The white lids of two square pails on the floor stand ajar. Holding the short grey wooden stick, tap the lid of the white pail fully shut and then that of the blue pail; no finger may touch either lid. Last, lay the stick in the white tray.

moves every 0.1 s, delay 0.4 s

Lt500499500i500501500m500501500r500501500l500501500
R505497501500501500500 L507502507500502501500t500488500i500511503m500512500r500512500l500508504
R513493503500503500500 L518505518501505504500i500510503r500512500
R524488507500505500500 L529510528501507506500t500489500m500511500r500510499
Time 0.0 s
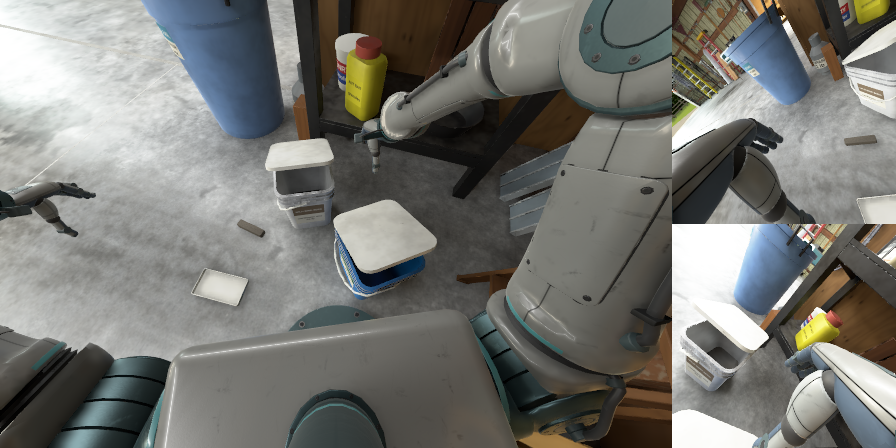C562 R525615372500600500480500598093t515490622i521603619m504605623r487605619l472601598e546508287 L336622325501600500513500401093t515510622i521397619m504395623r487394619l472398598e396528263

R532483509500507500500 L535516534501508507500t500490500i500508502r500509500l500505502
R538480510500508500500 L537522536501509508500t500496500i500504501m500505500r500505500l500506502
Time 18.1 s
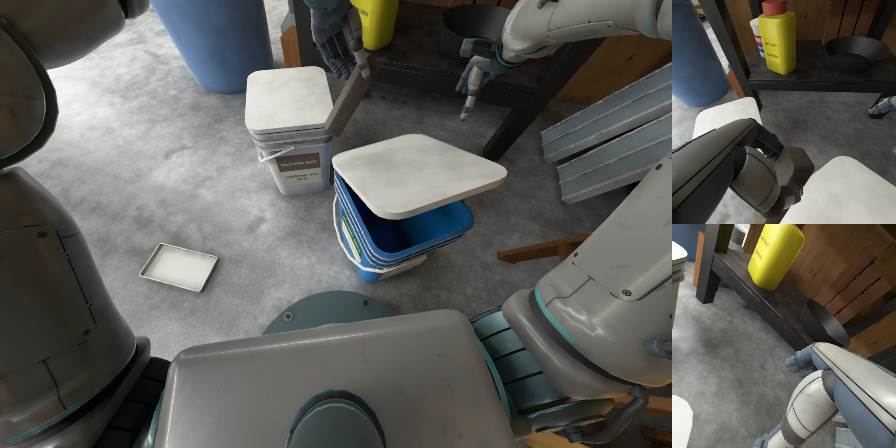C562 R581585386500600500521500598093t515490622i521603619m504605623r487605619l472601598e564507282 L514559367547585477516466407034t516478622i521429623m504429623r488432620l472434608e447514280

L523524476492498497500
L514531480
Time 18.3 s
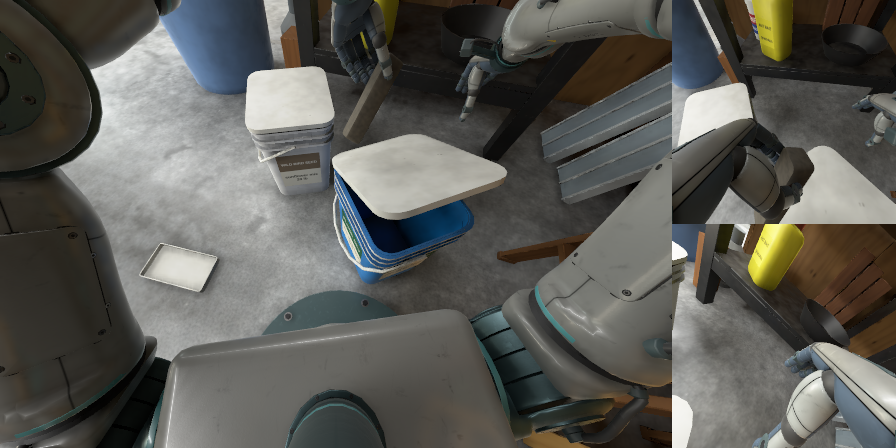C562 R581586386500600500521500598093t515490622i521603619m504605623r487605619l472601598e564507282 L523557361551580469519455413034t516478622i521429623m504429623r488432620l472434608e452515282

L508534484
L505533487
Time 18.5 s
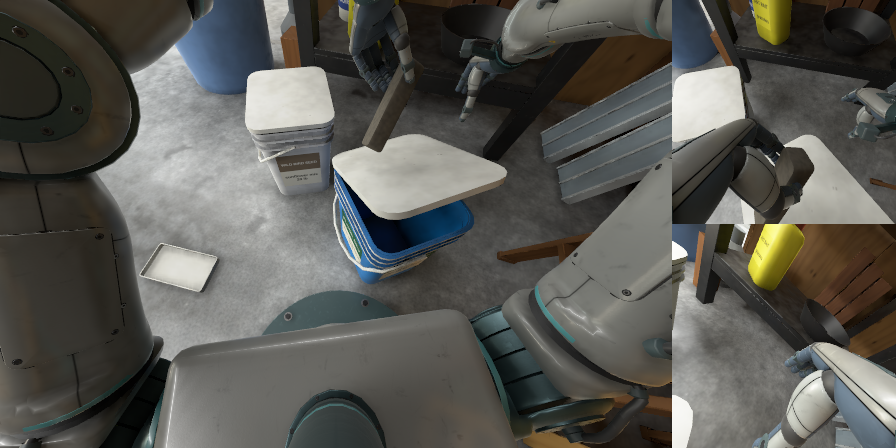C562 R581586386500600500521500598093t515490622i521603619m504605623r487605619l472601598e564507282 L531558355554575463521445419034t516478622i521429623m504429623r488432620l472434608e456517283

L504531491
L502527494
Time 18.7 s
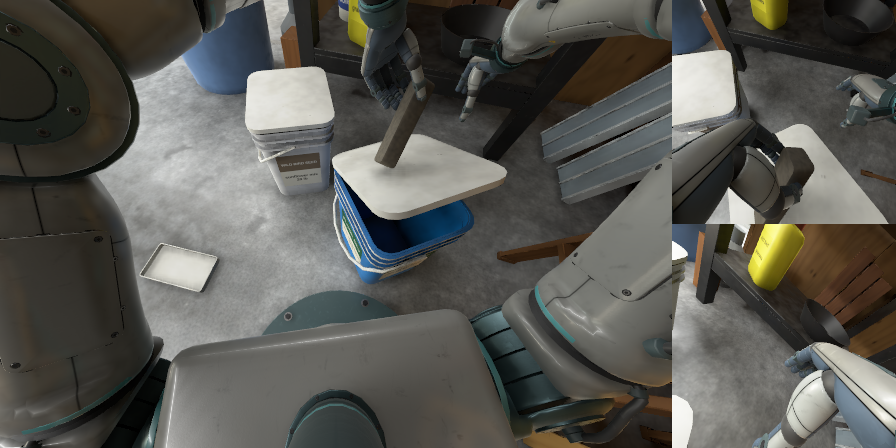C562 R581586386500600500521500598093t515490622i521603619m504605623r487605619l472601598e564507282 L535564350556572460521441422034t516478622i521429623m504429623r488432620l472434608e457517283

L502522495
L501512497e498502502
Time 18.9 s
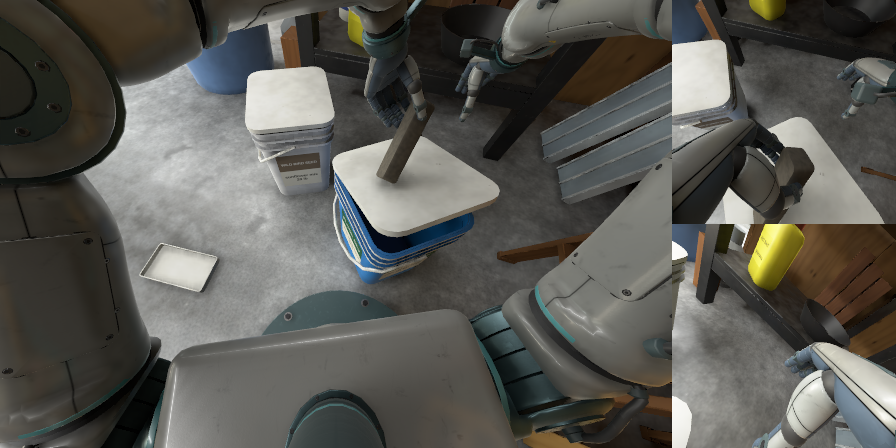C562 R581586386500600500521500598093t515490622i521603619m504605623r487605619l472601598e564507282 L537573346556572460521441422034t516478622i521429623m504429623r488432620l472434608e456515281

hold
L500501500t500466487m501512496r500503499
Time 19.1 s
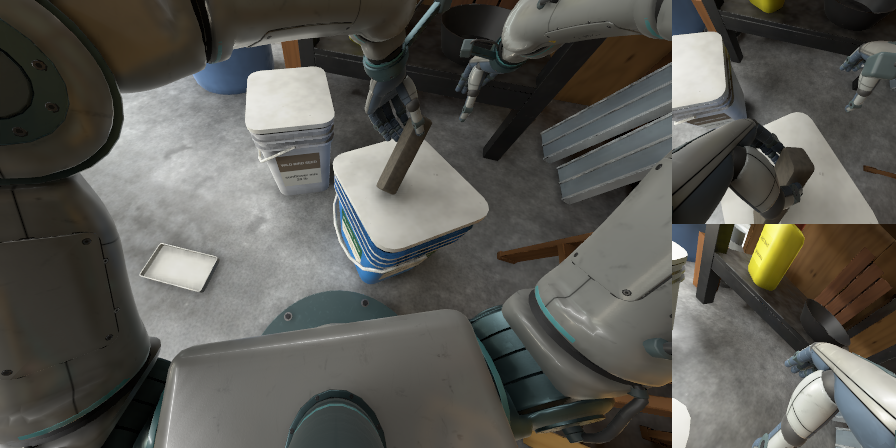C562 R581586386500600500521500598093t515490622i521603619m504605623r487605619l472601598e564507282 L537578345556572460521441422034t516478622i521429623m504429623r488432620l472434608e456515281

hold
L499498500
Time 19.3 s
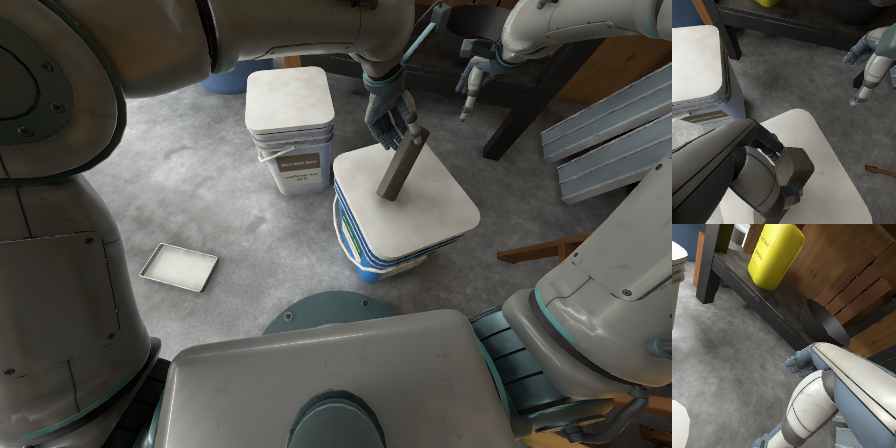C562 R581586386500600500521500598093t515490622i521603619m504605623r487605619l472601598e564507282 L538582344556572460521440422034t516478622i521429623m504429623r488432620l472434608e456515281

L496486499501501501500
L491474498502501502500
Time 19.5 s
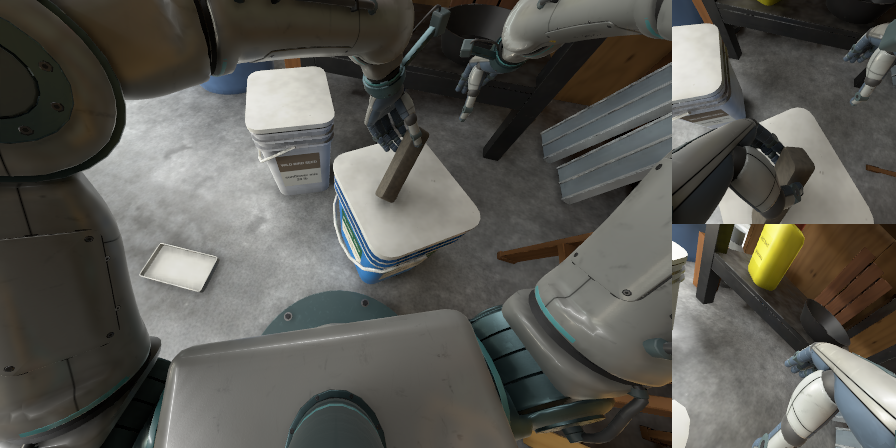C562 R581586386500600500521500598093t515490622i521603619m504605623r487605619l472601598e564507282 L538582344556572460521440423034t517478622i521429623m504429623r488432620l472434608e455516282

L475476495503503504500
L458489491504505506500
L448500490505506507500e466487482
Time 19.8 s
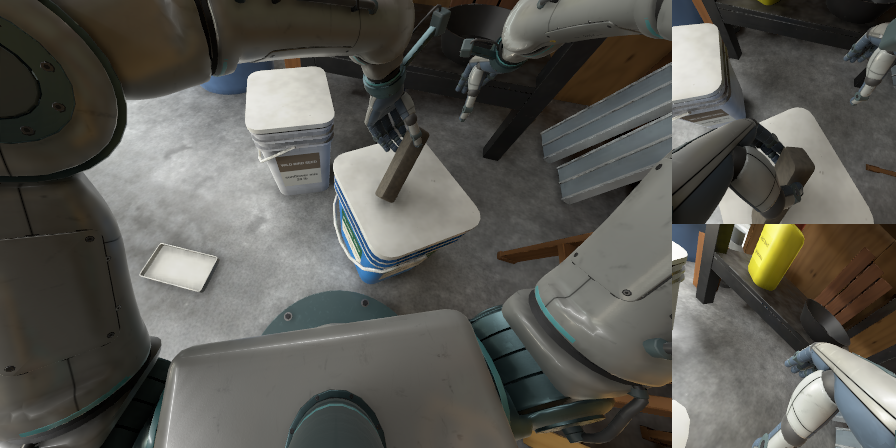C562 R581586386500600500521500598093t515490622i521603619m504605623r487605619l472601598e564507282 L538582344556572460521440423034t517478622i521429623m505429623r488433619l472434608e455516282

L448507489505506508500e466490483
L447511489505506508500
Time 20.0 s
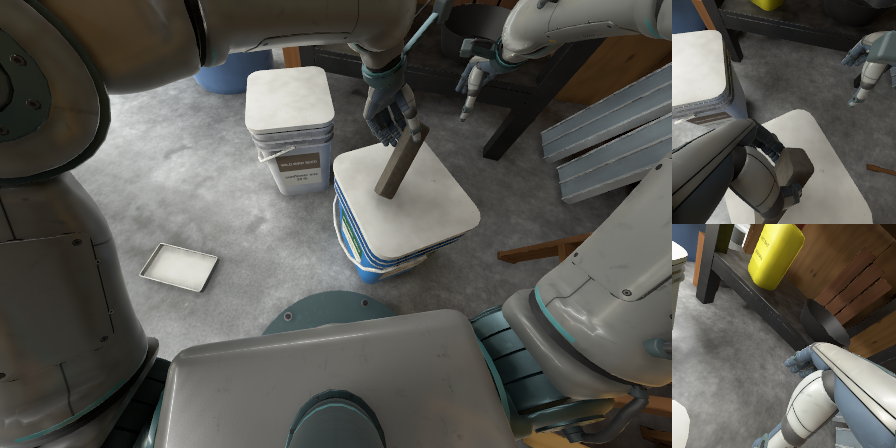C562 R581586386500600500521500598093t515490622i521603619m504605623r487605619l472601598e564507282 L535575343554574461521442421034t514478622i521429623m505429623r488432619l472434608e452512278

L449511489504506508500
L448511490504506508500t504466486i499520495r501502500
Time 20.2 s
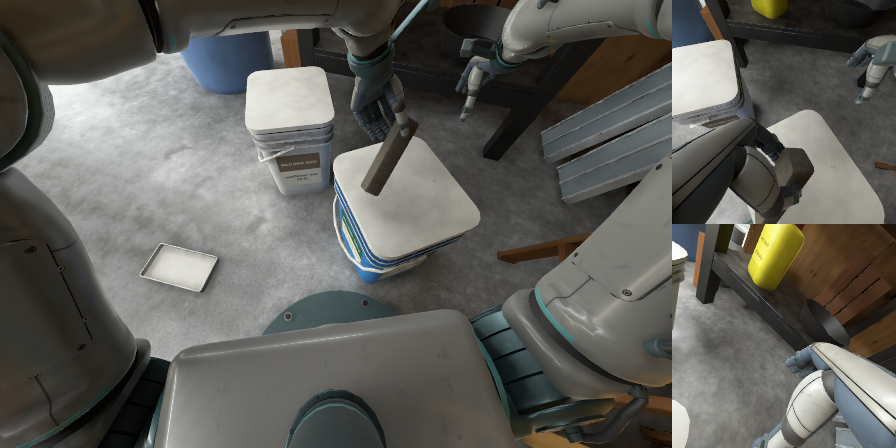C562 R581586386500600500521500598093t515490622i521603619m504605623r487605619l472601598e564507282 L527574342550577461521445419034t514478622i521429623m505429623r488432619l472434608e449511276

L448512490505506508500
L447514489505507508500e469500480
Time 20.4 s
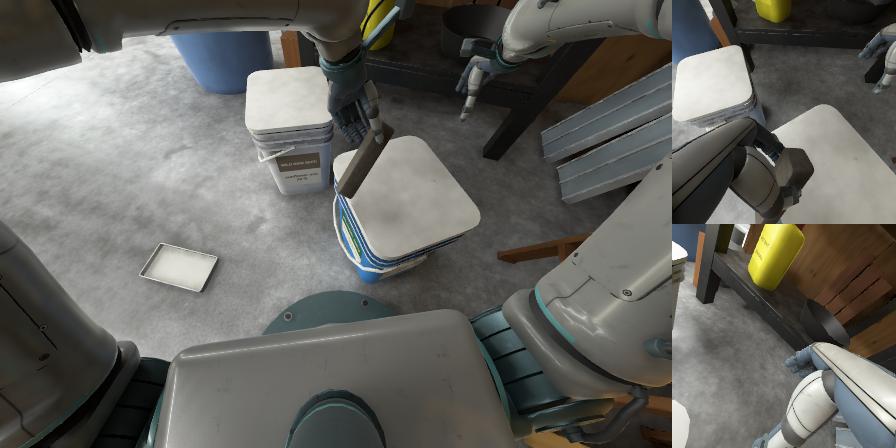C562 R581586386500600500521500598093t515490622i521603619m504605623r487605619l472601598e564507282 L515575339544581462520449416034t514478622i521429623m505429623r488432619l472434608e441508272

L449515489504506508500e470503481
L449518490504506508500e471505481
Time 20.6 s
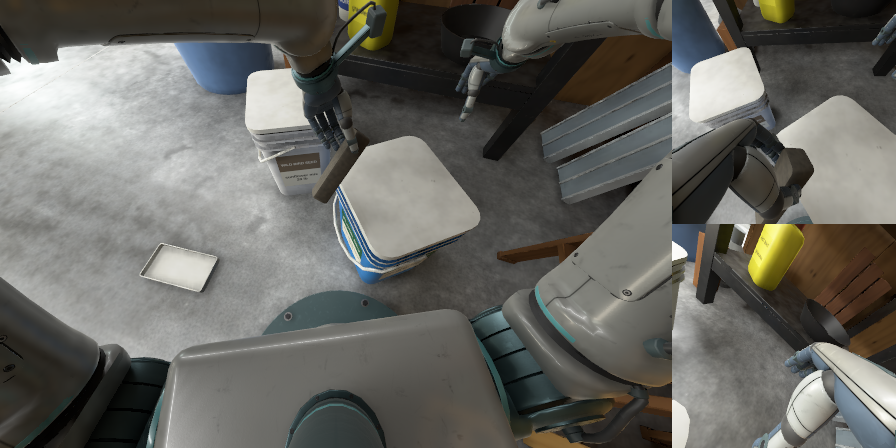C562 R581586386500600500521500598093t515490622i521603619m504605623r487605619l472601598e564507282 L501579336537585463519454413034t514478622i521429623m505429623r488432619l472434608e431506265

L451520490505506508500r500504499e465512484
L452522490505506508500e456522488
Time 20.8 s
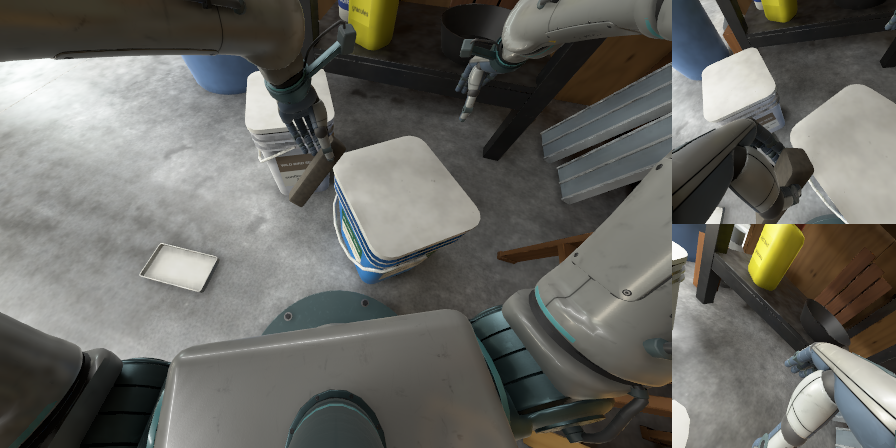C562 R581586386500600500521500598093t515490622i521603619m504605623r487605619l472601598e564507282 L489581334530589465517459411034t514478622i521429623m505429623r488432620l472434608e425506261

L451524490505506508500e451531489
L452526490504505508500e451538489
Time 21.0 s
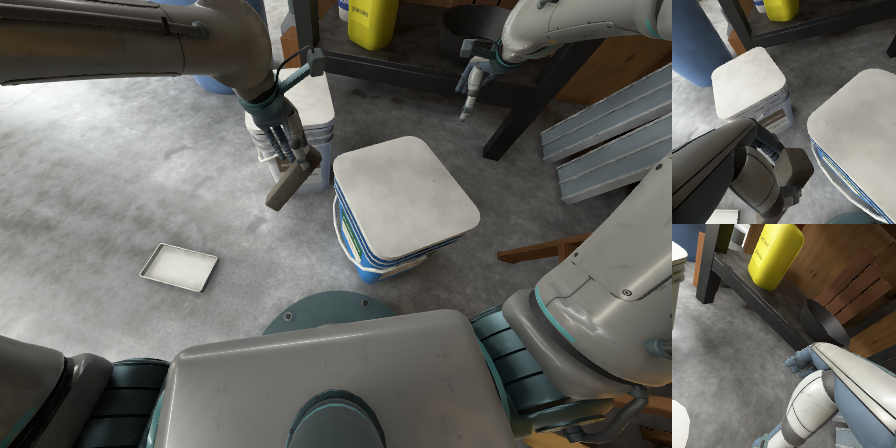C562 R581586386500600500521500598093t515490622i521603619m504605623r487605619l472601598e564507282 L478585332524591466515462409034t514478622i521429623m505429623r488432620l472434608e418507256

L452528490504505508500e452546487
R500500500 L454530490505506509500e455554484
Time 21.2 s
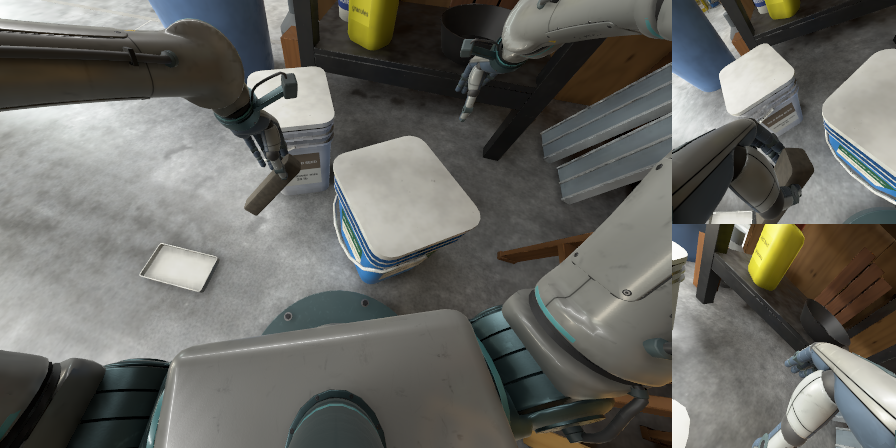C562 R581586386500600500521500598093t515490622i521603619m504605623r487605619l472601598e564507282 L470588330519593468513466407034t514478622i521429623m505429623r488432620l472434608e414509255

L454532490505506509500t505465486r500502500e458563480
L455533490504505508500e465569477
